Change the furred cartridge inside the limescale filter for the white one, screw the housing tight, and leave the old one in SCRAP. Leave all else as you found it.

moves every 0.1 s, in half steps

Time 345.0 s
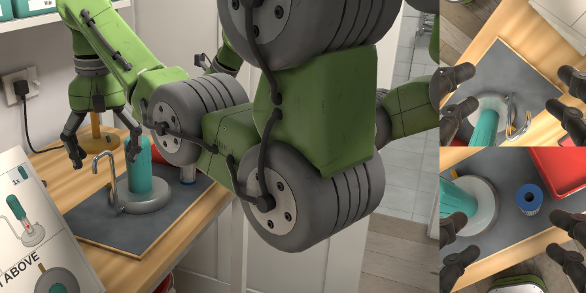C524 R490598499459587529574513566072t518452647i518540647m482540647r482460647e570572436 L454588437502600503401503486073t518547647i518458647m482458647r482542647e499549376

R462468426523480514500t500509500i500496500m500496500r500504500 L485496519503600506500t500491500i500504500m500504500r500496500
R467474422525480513500t500509500e517508477 L484498518501598504500t500503500i500502500m500502500r500498500e485486519
R473480419525480513500t500502500i500491499m500491499r500509499e539520462 L485498516501598504500t500492499i500517497m500517497r500483497
R484488423525482513500t500512498i500477495m500477495r500523495e546520464 L487500515501598504500t500497500i500501500m500501500r500499500
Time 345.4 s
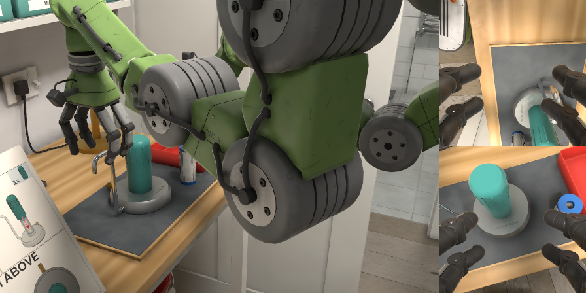C524 R482593482447576538562505578057t518461647i518534646m482534646r482466646e577576427 L450588441502600502418500557058t518541647i518467646m482467646r482533646e496545380

R493494430522486510500t500503499i500496499m500496499r500504499e547516471 L485502513501600504500
R498498453514490506500t500501500i500507501m500507501r500493501e531510483 L487504512501598504500t500499500
R501500480e512502495 L487504512501598504500e488496514
Rr500492501e503500500 L487504512500600503500e488504514
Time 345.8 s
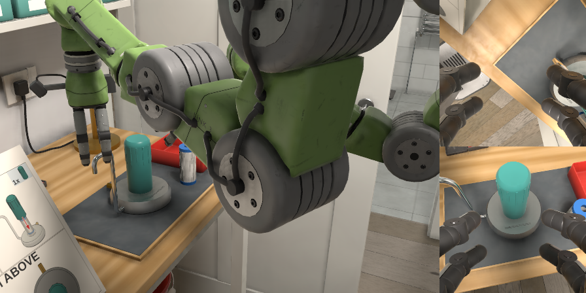C524 R482592475442570541558500582056t518464646i518535647m482535647r482464647e584578423 L447589444501600501479499598060t518538647i518462647m482462647r482538647e493541383

L485504511500598503500e490498512
L487504509501598501500e490500512
Re497500500 L488502508501598501500e490504512
L490504507501600501500e491498511
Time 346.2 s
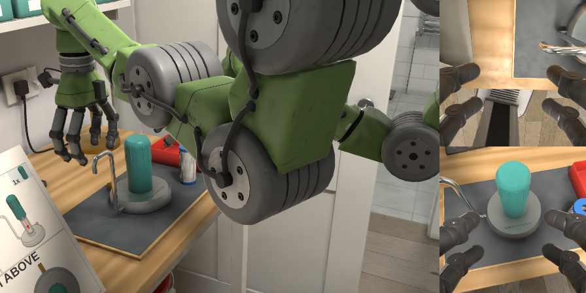C524 R482592475442571540558500582057t518463646i518537647m482537647r482463646e584578423 L443590447500600501551499586060t518538647i518462647m482462647r482538647e491541386

Re500492500 L490502507501600501500e490500512
L490504507499600501500e490498512
L488504508500598500500e488498514
L491502508500572500500e490500509
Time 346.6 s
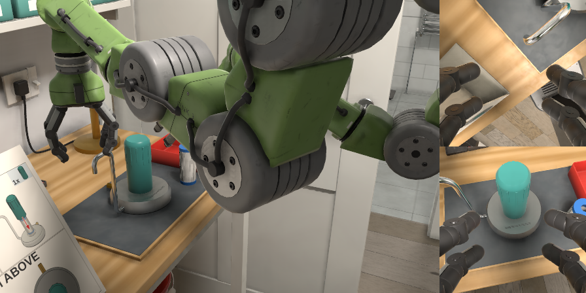C524 R482593475442571540558500582058t518463646i518537647m482537647r482463646e585577423 L441592448501600500595500530060t518538647i518462647m482462647r482538647e488540389

L497502503501534501500
L500496500501508501500
hold
L503498497
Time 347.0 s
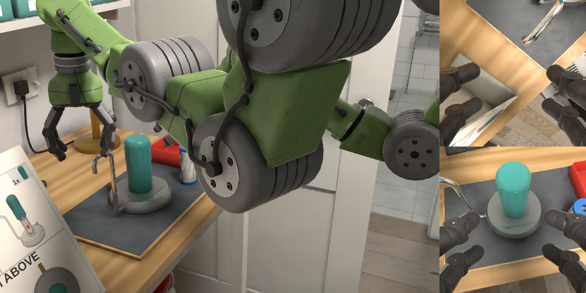C524 R482592475442571540558500582058t518463646i518537647m482537647r482463646e585577423 L440592449500600500597500523060t518538647i518462647m482462647r482538647e488541389

hold
hold
R502500496 L503498497
Re494506503
hold
